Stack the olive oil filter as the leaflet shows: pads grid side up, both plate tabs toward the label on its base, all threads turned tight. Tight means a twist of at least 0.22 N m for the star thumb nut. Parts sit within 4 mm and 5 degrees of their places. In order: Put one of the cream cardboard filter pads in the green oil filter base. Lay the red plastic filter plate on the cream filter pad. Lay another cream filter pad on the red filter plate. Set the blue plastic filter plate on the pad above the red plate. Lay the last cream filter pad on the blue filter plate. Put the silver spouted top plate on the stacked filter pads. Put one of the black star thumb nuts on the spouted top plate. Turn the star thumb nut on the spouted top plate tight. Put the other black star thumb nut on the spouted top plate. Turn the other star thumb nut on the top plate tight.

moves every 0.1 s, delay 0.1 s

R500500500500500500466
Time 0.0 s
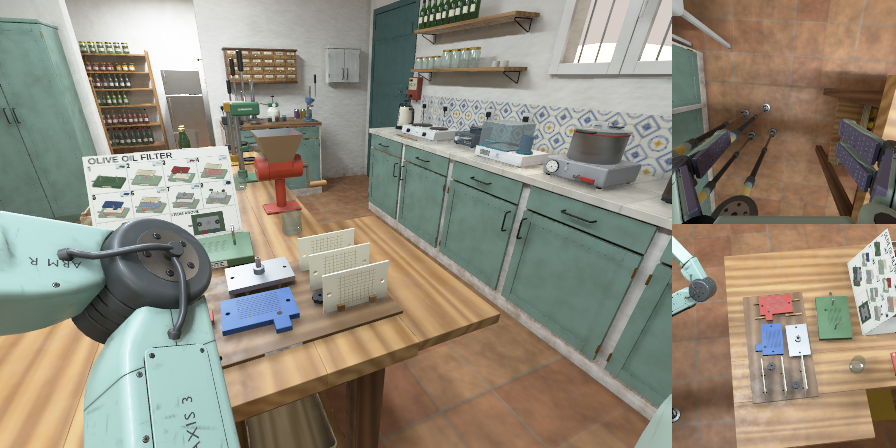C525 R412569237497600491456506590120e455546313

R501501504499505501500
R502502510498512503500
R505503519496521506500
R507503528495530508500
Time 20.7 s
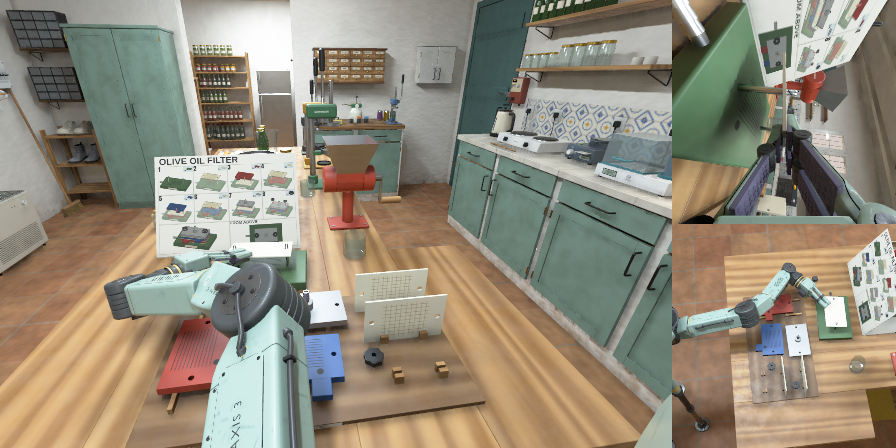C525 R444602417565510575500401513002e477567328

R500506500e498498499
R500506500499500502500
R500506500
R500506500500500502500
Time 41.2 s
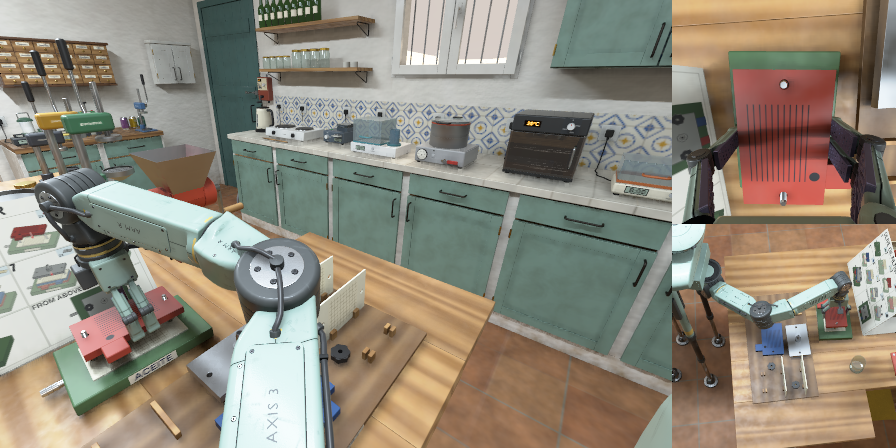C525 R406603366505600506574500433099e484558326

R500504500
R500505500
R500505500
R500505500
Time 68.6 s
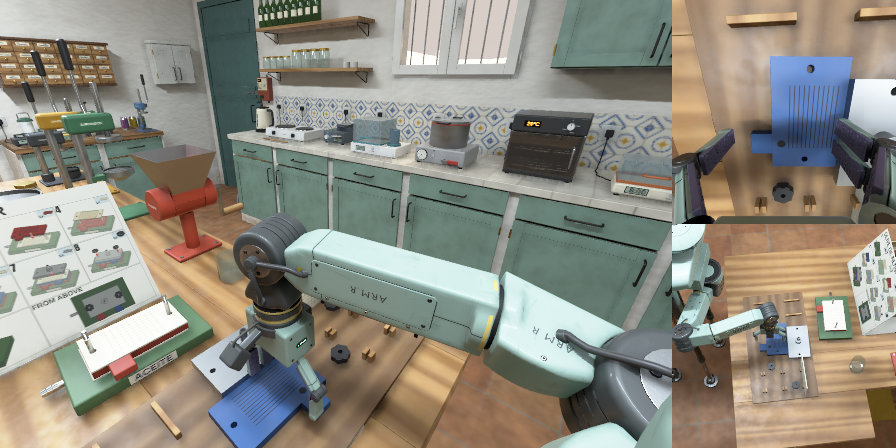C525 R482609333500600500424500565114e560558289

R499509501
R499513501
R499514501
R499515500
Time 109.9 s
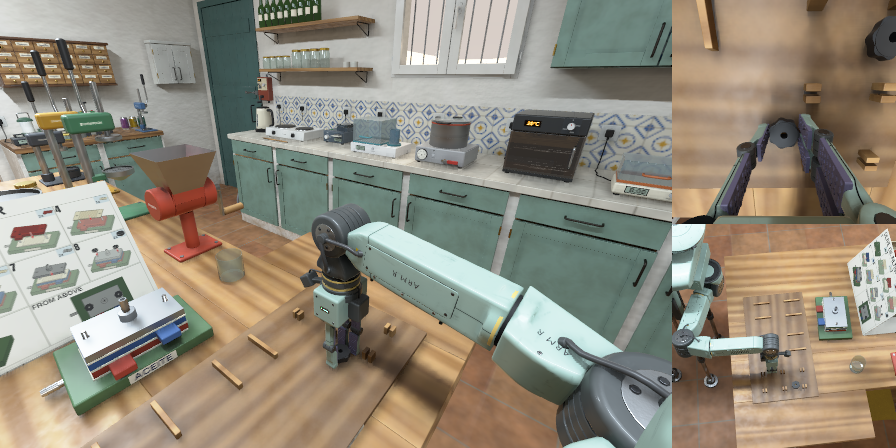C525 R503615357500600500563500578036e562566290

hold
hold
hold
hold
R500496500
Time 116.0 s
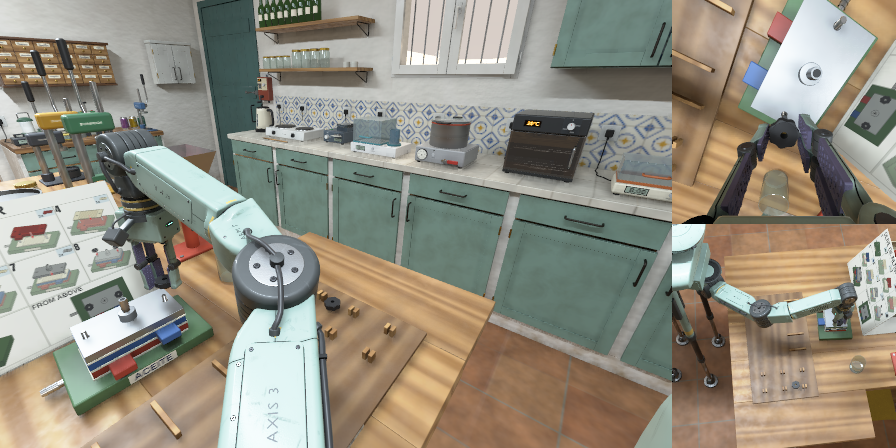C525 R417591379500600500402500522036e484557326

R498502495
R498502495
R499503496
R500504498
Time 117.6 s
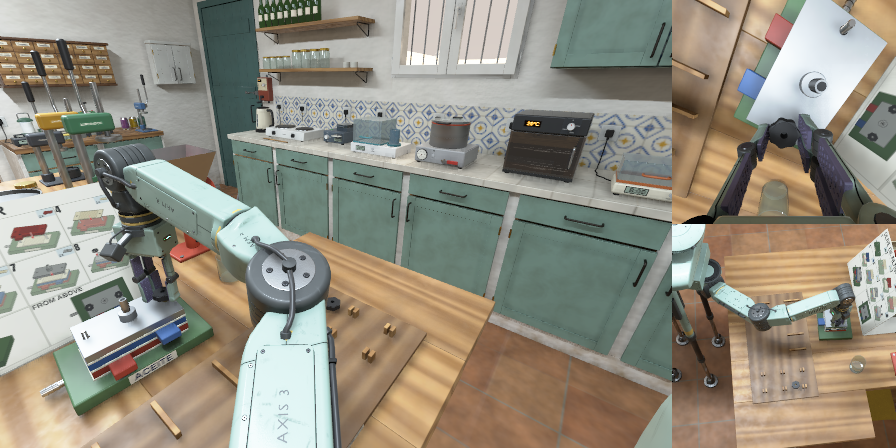C525 R416596377500600500402500522036e487559326

hold
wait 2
R500500500500511500500
R500500500500525500500
R500500500500540500500
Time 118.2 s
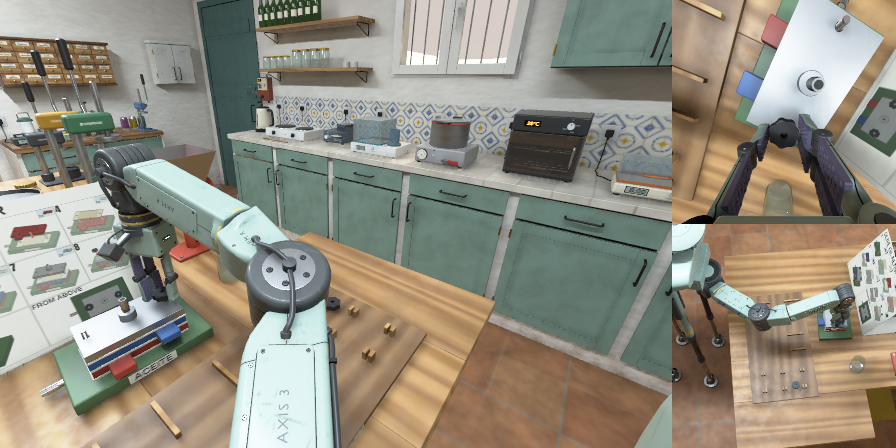C525 R416596377500600500407500537036e487559326

R500500500500550500500
R500500500500556500500
R500500500500557500500
R500500499500557500500
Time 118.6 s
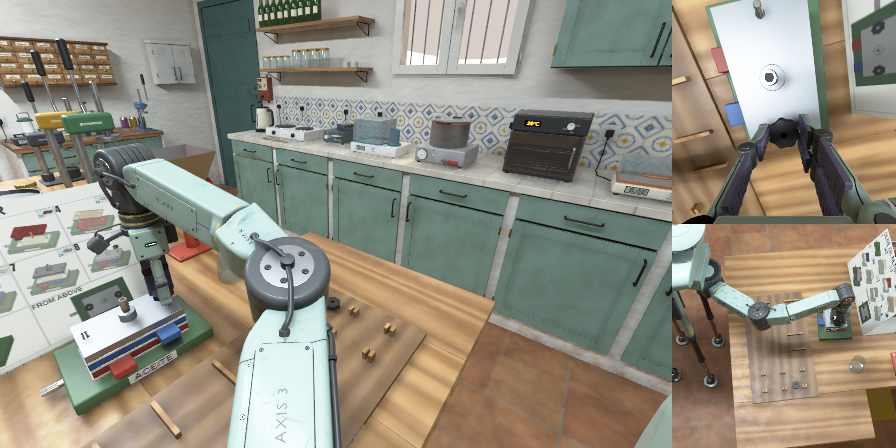C525 R416596377500600500458500591036e487557326

R500500499500557500500
R500500499500557500500
R500500500499557500500
R500500500499557500500
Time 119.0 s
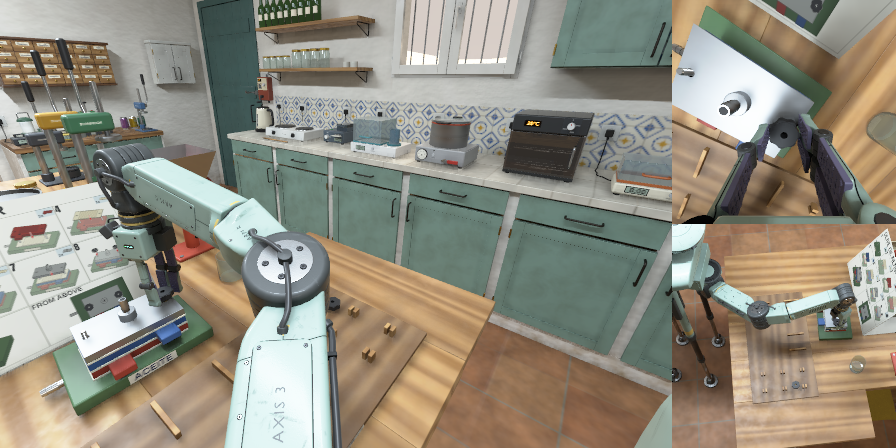C525 R416596377500600500536500593036e487555325

R500500499500558500500
R500500499499557500500
R499500500499558500500
R499500500500557500500
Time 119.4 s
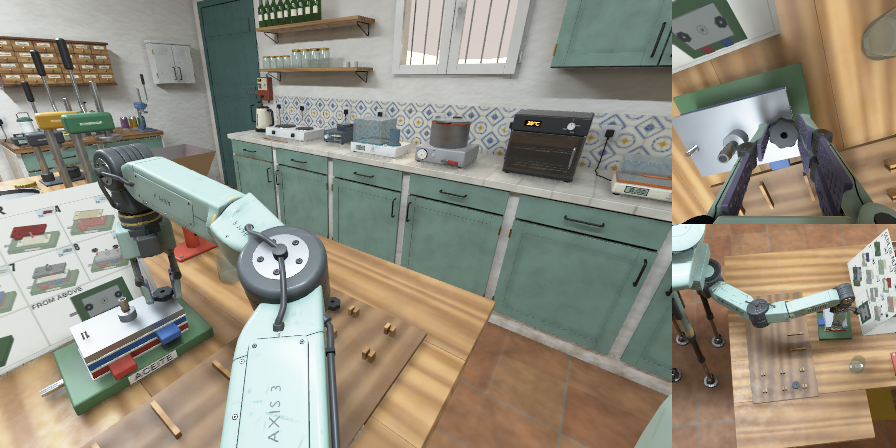C525 R416596377500600500593500537036e487553324

R499500500500557500500
R499500500500558500500
R500500500500558500500
R499500500500557500500
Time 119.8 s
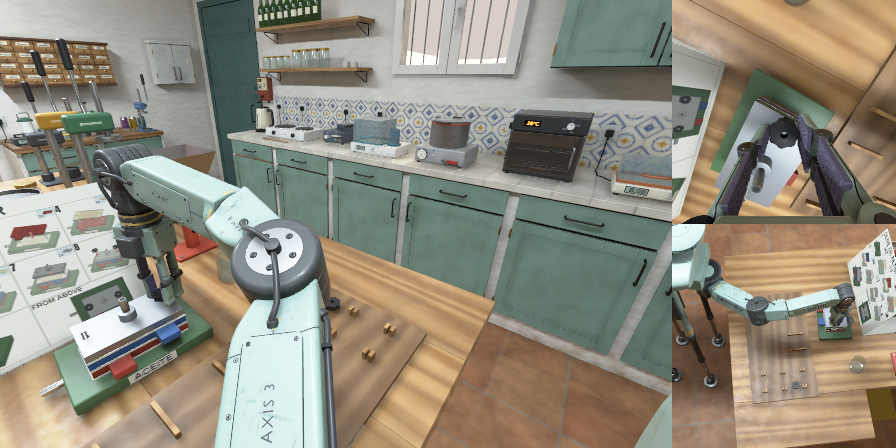C525 R416596377500600500591500458036e487550323

R499500500500558500500e500499499
R499500500500558500500
R500500500500556500500
R500500500500546500500
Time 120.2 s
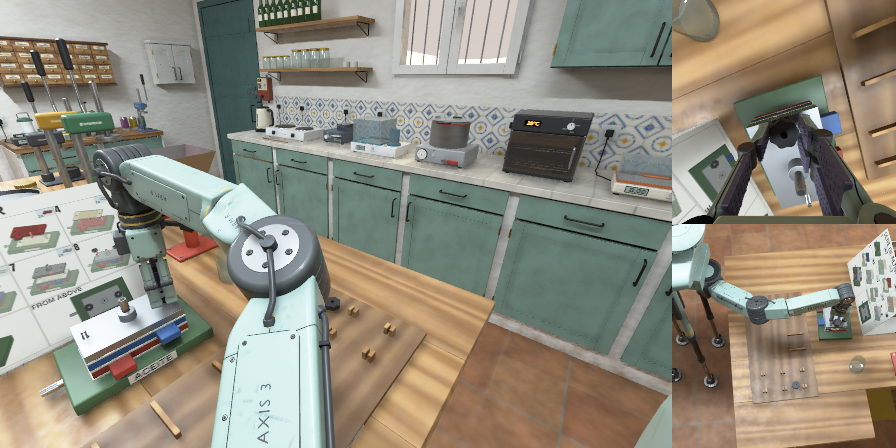C525 R416596377500600500533500405036e486548322

R500500500500534500500
R499500500500519500500
hold
hold
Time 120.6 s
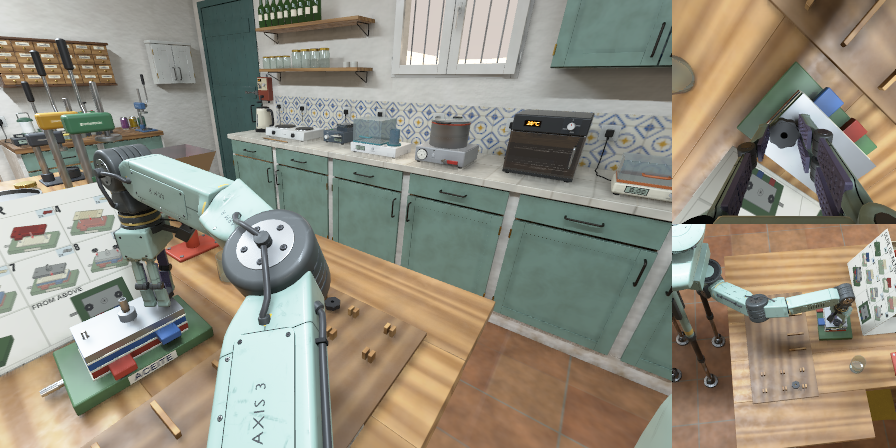C525 R416596377500600500501500400036e486547322

hold
R500500500500500500510
R500500500500500500508
hold
hold
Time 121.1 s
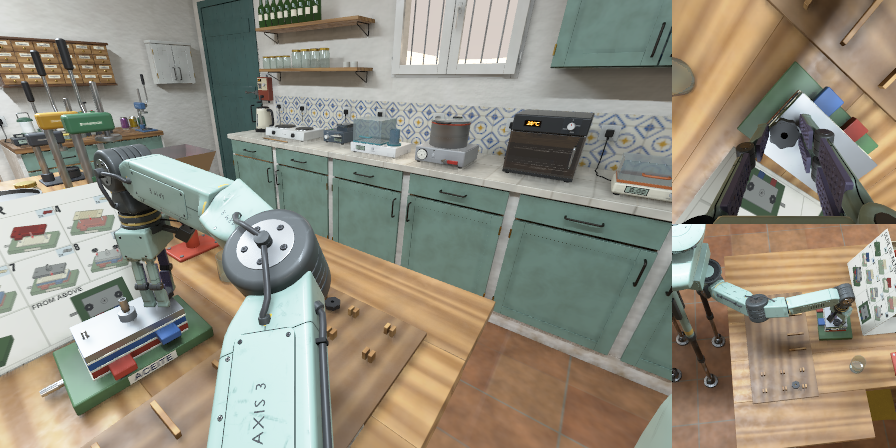C525 R416597377500600500500500400044e486547321

R500500500500494500500
R500500500500483500500
R500500500500468500500
R500500500500454500500
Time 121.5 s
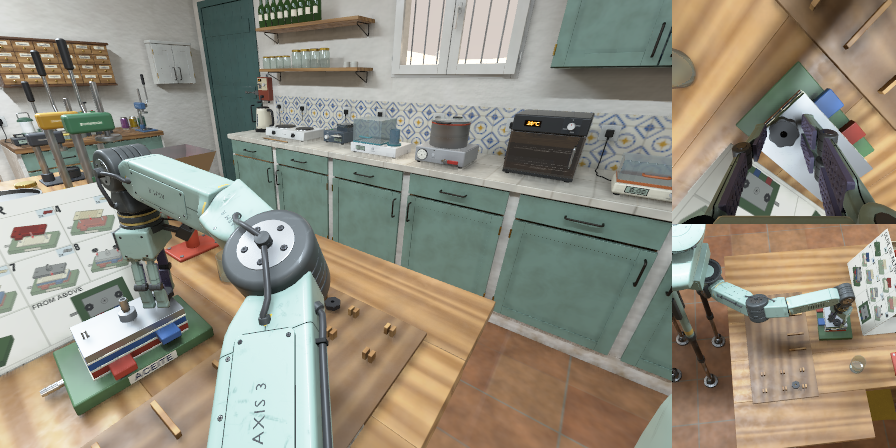C525 R415596377500600500516500401044e486548322

R500500500500445501500
R500500500500443500500
R500501500500442500500
R500500500500442500500
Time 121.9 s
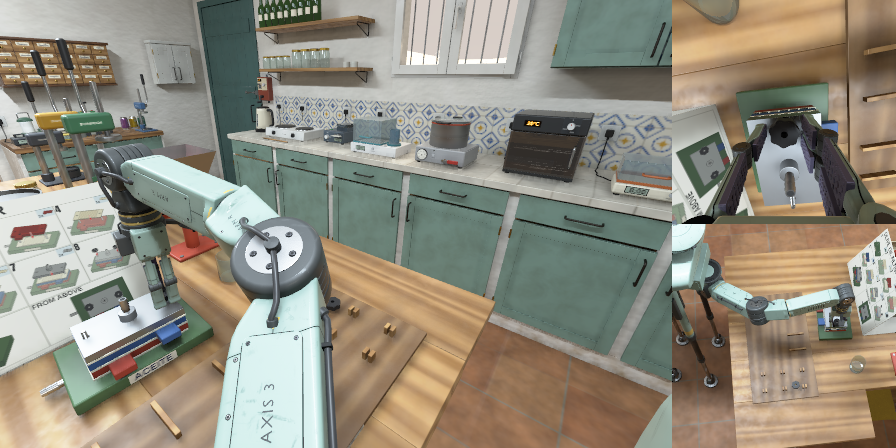C525 R416596377500600500581500441044e487551323

R501500500500443500500
R500500500500441500500
R500501500500442500500
R500500500500442500500
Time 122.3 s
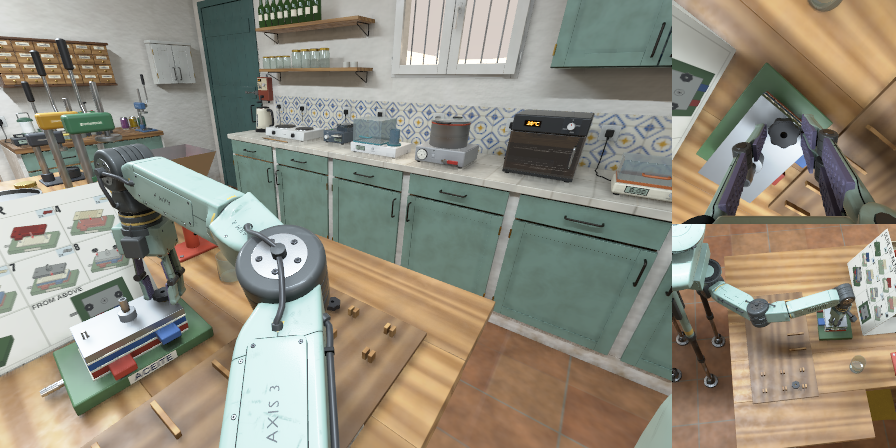C525 R416596377500600500598500519044e487554325

R500500499500441500500
R500500500500442500500
R500500500500442500500
R500500500500442500500
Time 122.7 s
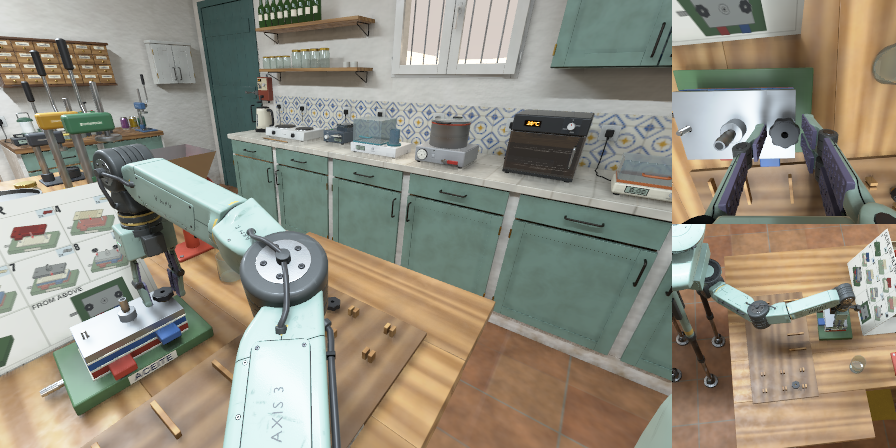C525 R416596377500600500552500586044e487556325

R500500500500442500500
R500500500500442500500
R500500500500442500500
R500500500500441500500
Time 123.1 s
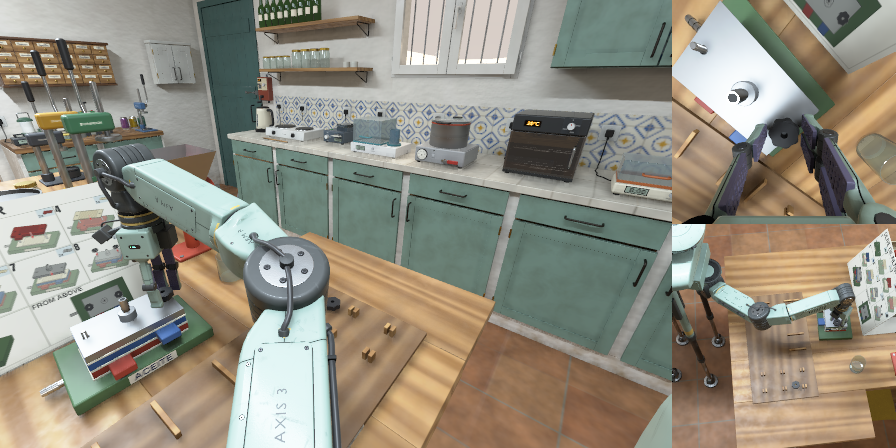C525 R416596377500600500473500596044e487558326

R500500500500441500500
R500501500500442500500
R500500500500441500500
R500500501500442500500
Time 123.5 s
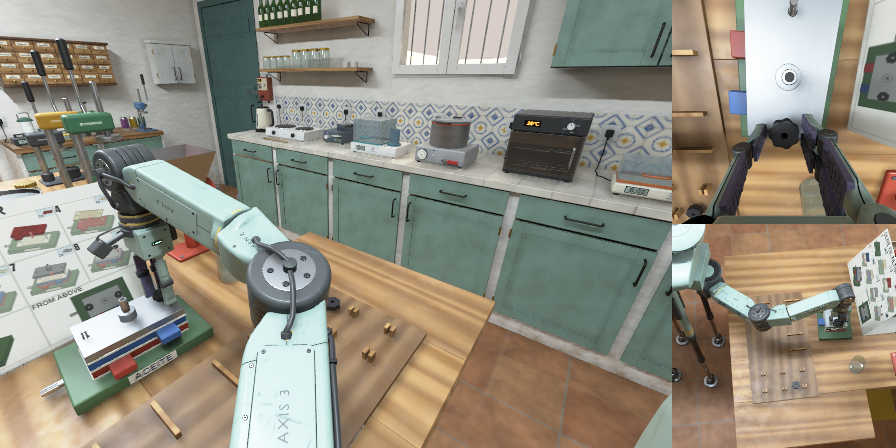C525 R416597377500600500411500545044e487560327

R500500501500442500500
R500500500500441500500
R500500500500447500500
R500500500500458500500
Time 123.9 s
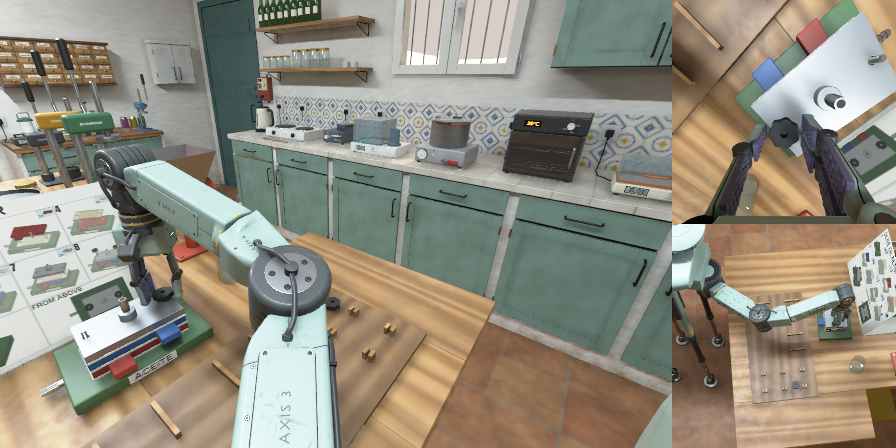C525 R416596377500600500406500465044e487562327

R500500500500474500500
R500500500500488500500
hold
hold
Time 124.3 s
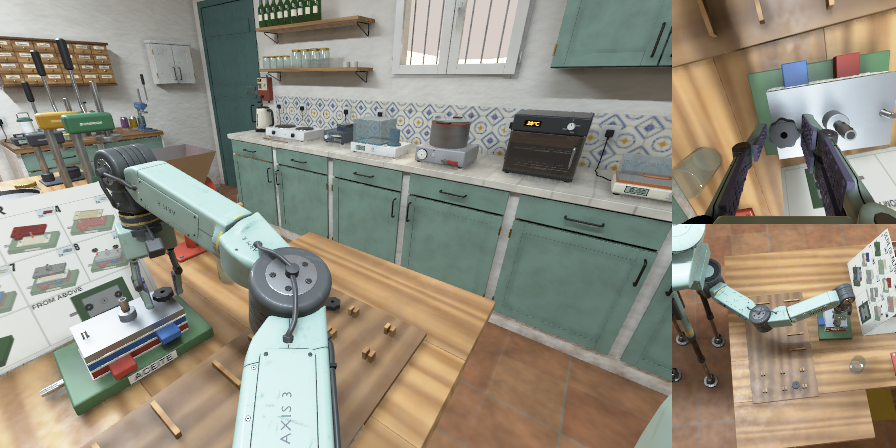C525 R416596377500600500422500437044e486562327

R500500500500500500486
hold
hold
hold
hold
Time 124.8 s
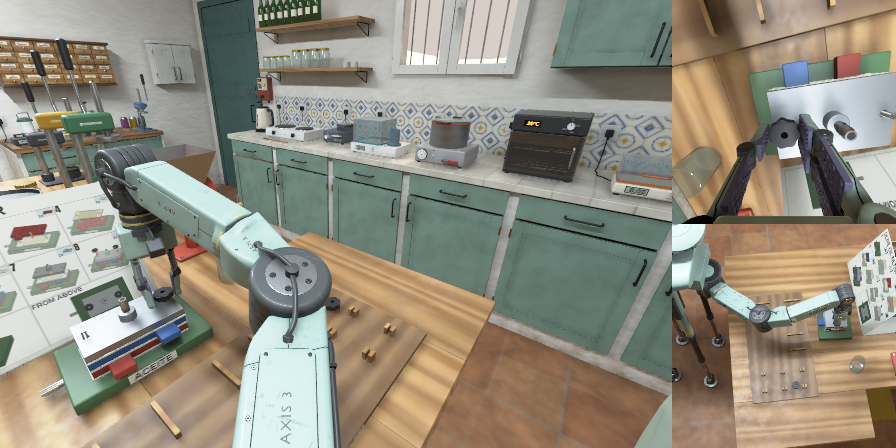C525 R416596377500600500422500437036e486562327

hold
R499500500500506500500
R499500500500517500500
R500500500500532500500
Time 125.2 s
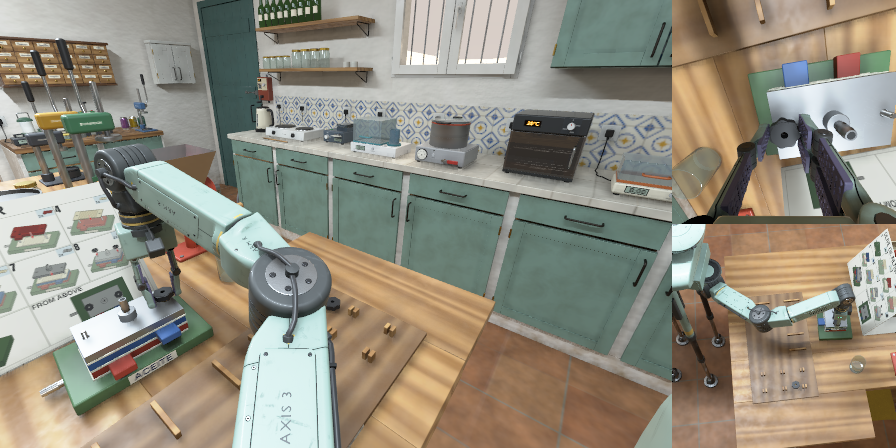C525 R416597377500600500419500442036e486562327

R500500500500547500500
R500500500500555500500
R500500500500558500500
R500500500500557500500
